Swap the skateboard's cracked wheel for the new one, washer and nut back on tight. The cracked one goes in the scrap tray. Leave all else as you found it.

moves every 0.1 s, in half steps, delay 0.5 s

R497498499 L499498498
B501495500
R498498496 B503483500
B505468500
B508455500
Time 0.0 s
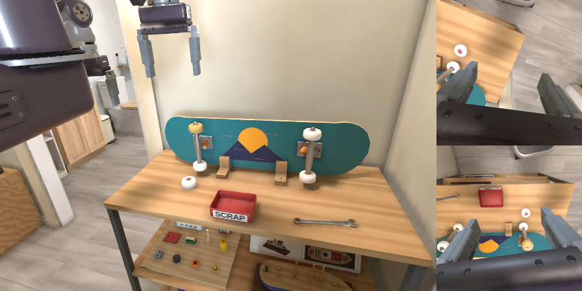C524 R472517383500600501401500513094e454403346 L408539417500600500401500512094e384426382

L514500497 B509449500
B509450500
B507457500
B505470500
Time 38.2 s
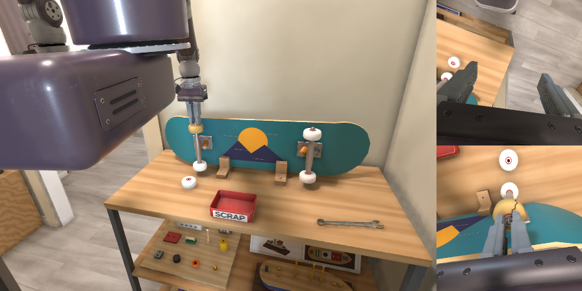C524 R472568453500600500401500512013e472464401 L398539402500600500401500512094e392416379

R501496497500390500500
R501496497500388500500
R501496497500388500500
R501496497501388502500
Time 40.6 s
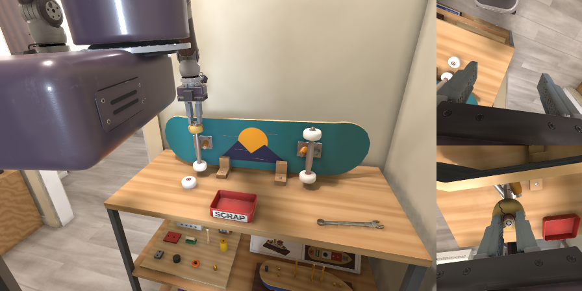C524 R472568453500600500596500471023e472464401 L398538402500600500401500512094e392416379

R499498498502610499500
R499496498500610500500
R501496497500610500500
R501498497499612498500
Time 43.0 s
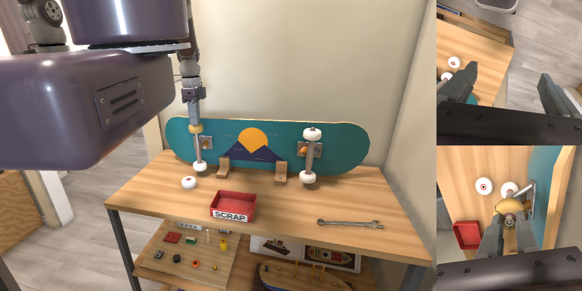C524 R472568453500600500536500593023e473464401 L398538402500600500401500512094e392416379

R501498497502500499487
hold
R501498497501492502500
R501498497501454502500
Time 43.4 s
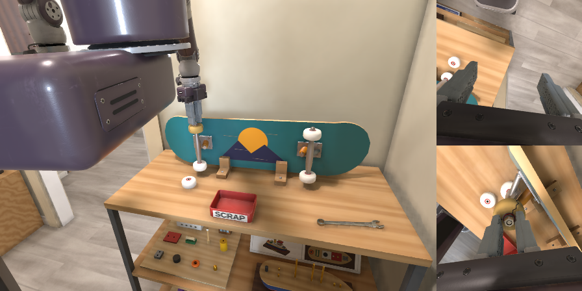C524 R472568453500600500570500572023e472465401 L398538402500600500401500512094e392416379

R501498497500414500497
R501498497500394500505
R501498497498390501500
R501498497498388501500
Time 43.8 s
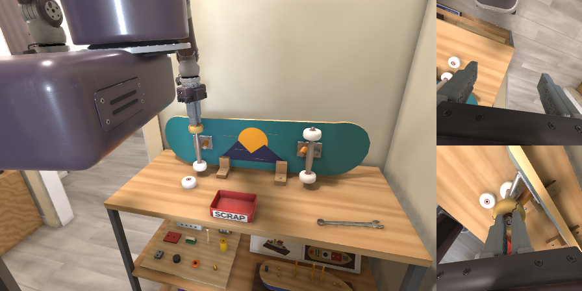C524 R472568453500600500568500573013e472464401 L398538402500600500401500512094e392416379

R501498497500388500500
R501498497501388502500
R501498497499388503500
R501498497498388501500
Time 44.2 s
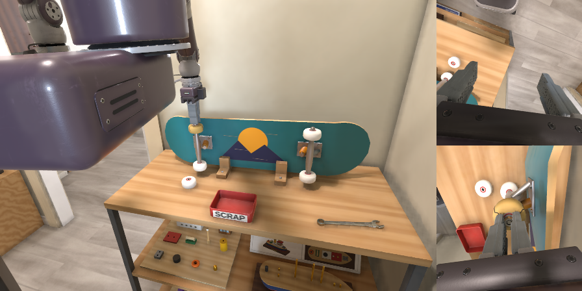C524 R472568453500600500506500600013e473464401 L398539402500600500401500512094e392416379

R501498497500390500500
R501498497500390500500
R501498497500388500500
R501498497500388500500
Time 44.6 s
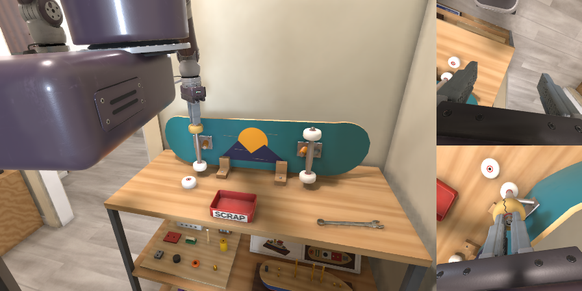C524 R472568453499600500432499573013e473464401 L398539402500600500401500512094e392416379

R501498497500388500500
R503498496500388500500
R503498496500388500500
R503498496500390500500
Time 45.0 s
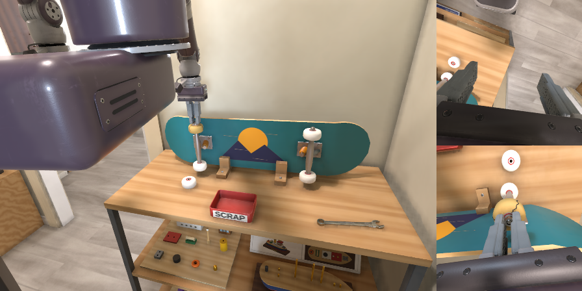C524 R472568453500600500400500502013e473465401 L398539402500600500401500512094e392415379

R503498496498390501500
R503498496498388501500
R503498496501388502500
R503498496501390502500
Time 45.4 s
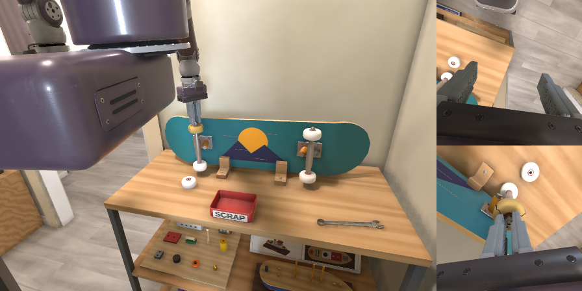C524 R472568453500600500430500429013e472464401 L398539402500600500401500512094e392415379

R503498496500390500500
R503498496500388500500
R503498496500388500500
R501498497500390500500
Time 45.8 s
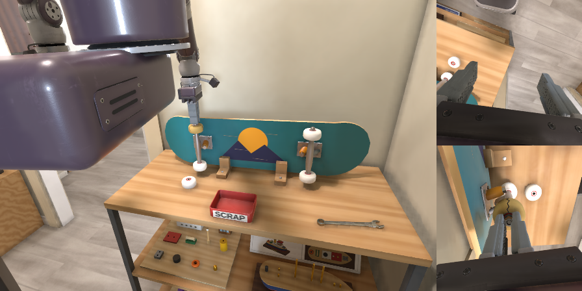C524 R472568453500600500503500400013e472464401 L398539402500600500401500512094e392415379

R501498497500396500500
R501498497500434500500
R501498497500474500500
hold
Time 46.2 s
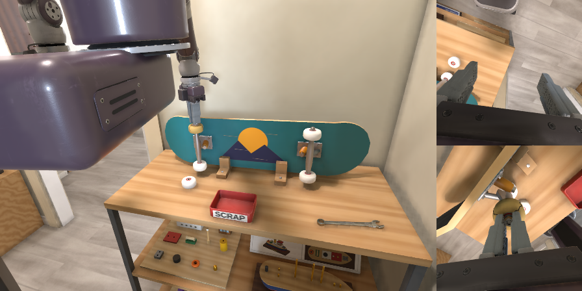C524 R472568453500600500574500432013e472464401 L398539402500600500401500512094e392415379

hold
R501498497500500500510
hold
hold
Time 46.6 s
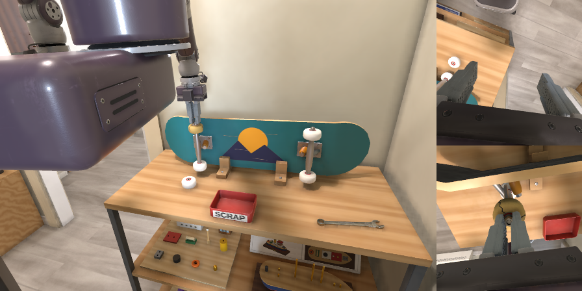C524 R472568453501600500597499476013e472464401 L398538402500600500401500512094e392416379

hold
R501498497500508500500
R501498497500546500500
R501498497500586500500
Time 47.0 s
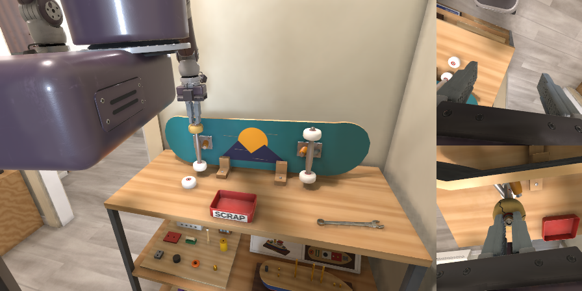C524 R472568453501600500597499476023e472464401 L398538402500600500401500512094e392416379

R499498498502606499500
R499498498502610499500
R499498498500612500500
R501498497499612498500
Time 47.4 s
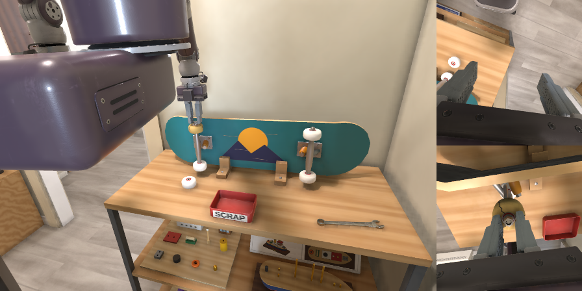C524 R472568453500600500593499464023e472464401 L398538402500600500401500512094e392416379

R501498497499612498500
R499498498499612498500
R499498498502612499500
R499498498502610499500
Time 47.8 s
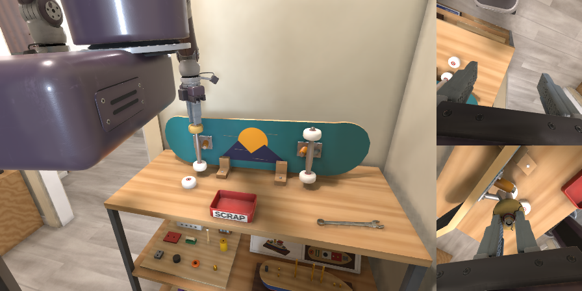C524 R472568453500600500541500409023e473464401 L398538402500600500401500512094e392416379

R501498497500610500500
R501498497500612500500
R499498498499612498500
R499498498499610498500
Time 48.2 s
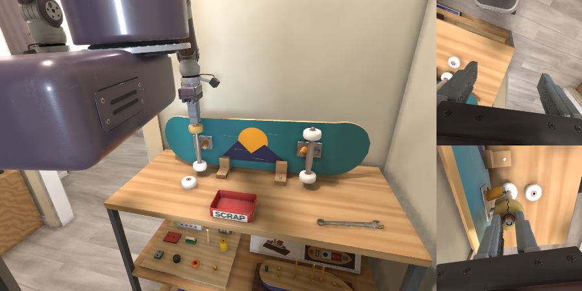C524 R472568453500600500461500408023e472465401 L398539402500600500401500512094e392416379

R501498497500610500500
R501498497502610499500
R499498498502612499500
R498498496500612500500
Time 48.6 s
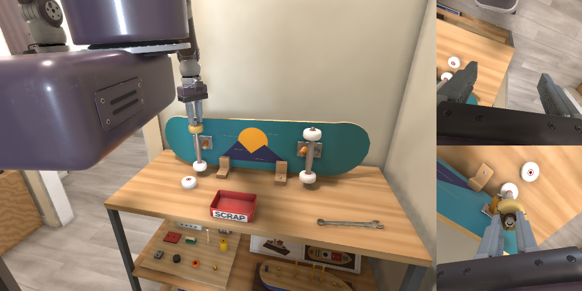C524 R472568453500600500407500464023e473465401 L398538402500600500401500512094e392415379

R499498498500612500500
R501498497499612498500
R501498497501610497500
R499498498502610499500
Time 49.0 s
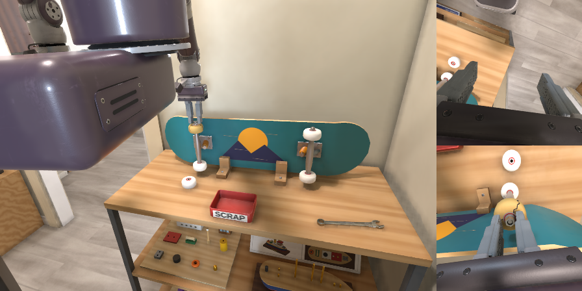C524 R472568453500600500409500542023e473464401 L398538402500600500401500512094e392416379

R499498498502610499500
R501498497500612500500
R501498497500612500500
R501498497502604499500
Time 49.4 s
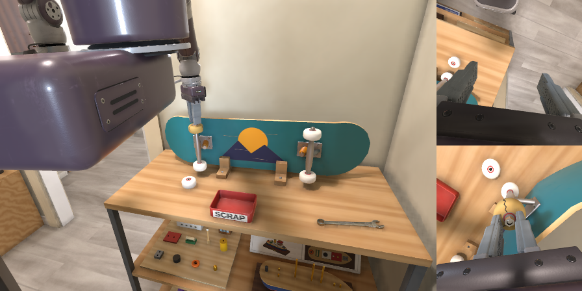C524 R472568453500600500467500594023e473464401 L398538402500600500401500512094e392416379

R499498498502566499500
R499498498500526500500
hold
hold
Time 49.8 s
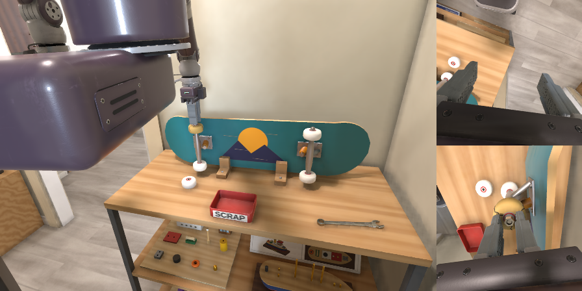C524 R472568453500600500545500589023e473464401 L398538402500600500401500512094e392416379

R501498497500498500487
R499498498500492500500
R499496498500454500500
R499496498500412500496
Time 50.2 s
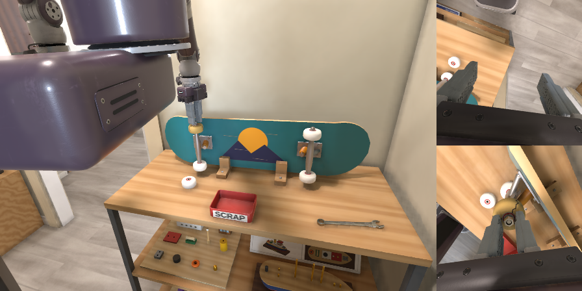C524 R472568453500600500570500572023e473464401 L398538402500600500401500512094e392416379

R499496498500390500496
R499496498501384502500
R499496498501384502500
R499496498500386500500
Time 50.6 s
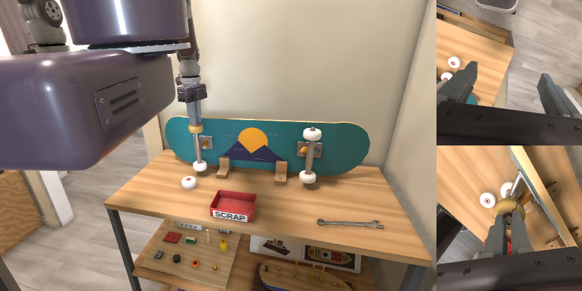C524 R472568453500600500560500580013e473464401 L398538402500600500401500512094e392416379

R499496498500386500500
R499496498498384501500
R498496496498384501500
R500494496499384503500
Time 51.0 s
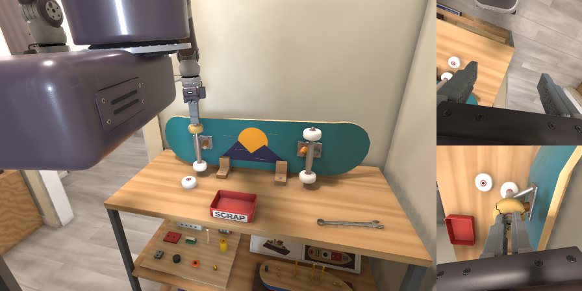C524 R472568453500600500483499598012e473464401 L398538402500600500401500512094e392415379

R500494496501386502500
R500494496500386500500
R500494496500384500500
R500494496498384501500
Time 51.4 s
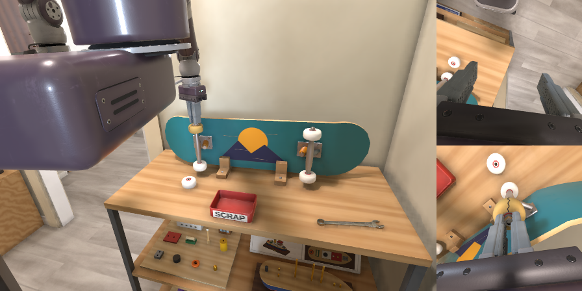C524 R472568453500600500415500553012e472464401 L398538402500600500401500512094e392415379

R501494497500386500500
R501494497500386500500
R501494497500384500500
R501494497500384500500
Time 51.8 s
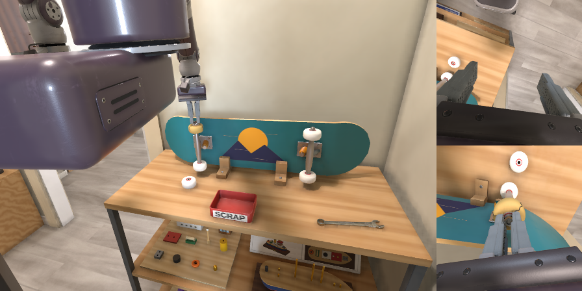C524 R472568453500600500404500473012e473464401 L398539402500600500401500512094e392415379

R503494496500386500500
R503494496501386502500
R503494496501384502500
R501492497500392500500
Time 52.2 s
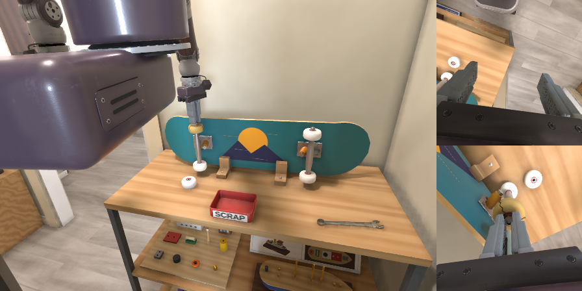C524 R472568453500600500455500411012e472464401 L398538402500600500401500512094e392415379

R501494497500432500500
R502498499500474500500
hold
hold
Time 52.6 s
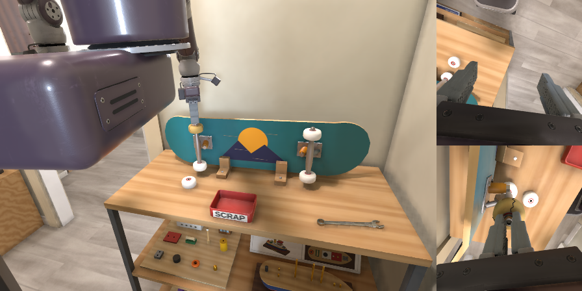C524 R472567453500600500536500407012e473464401 L398539402500600500401500512094e392415379

R501496497
R501490497
R499488498
R499488498
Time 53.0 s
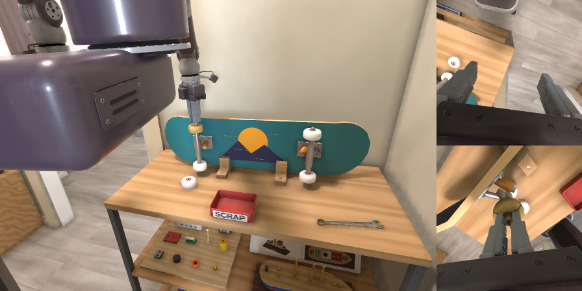C524 R472567453500600500562500422012e472464401 L398539402500600500401500512094e392416379

R500492496
hold
hold
R499498498
R499496498
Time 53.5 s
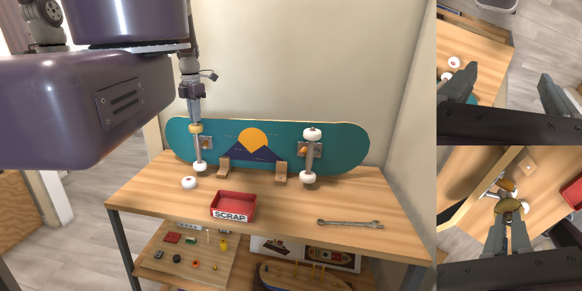C524 R472565453500600500562500422012e472462400 L398539402500600500401500512094e392416379

R499486494500502500500
R498476483500506500500
R496472453500522500500
R496482421500540500500
R494512409500552500500
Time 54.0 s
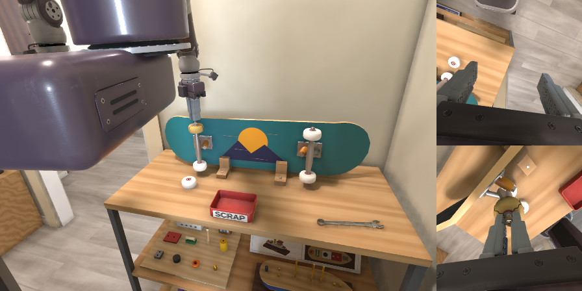C524 R472565453500600500562500422012e472462400 L398539402500600500401500512094e392416379

R493546412497556499500
R494574427497554499500
R497590441500550500500
R498598452500546500500
